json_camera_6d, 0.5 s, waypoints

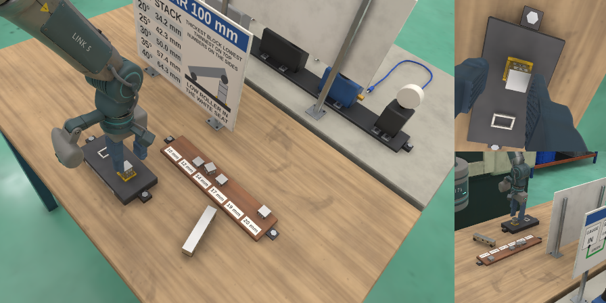R -246 30 789, -18 66 73, -67 45 -58, 44. Camera 742, 12 -61 -78
{"arm": {"position": [-0.246, 0.030, 0.789], "rotation": [0.717, 0.596, -0.363, -0.673, 0.454, -0.584], "gripper": 0.044}}

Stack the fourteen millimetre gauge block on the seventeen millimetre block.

{"arm": {"position": [-0.145, 0.047, 0.778], "rotation": [0.723, 0.596, -0.349, -0.665, 0.465, -0.584], "gripper": 0.044}}
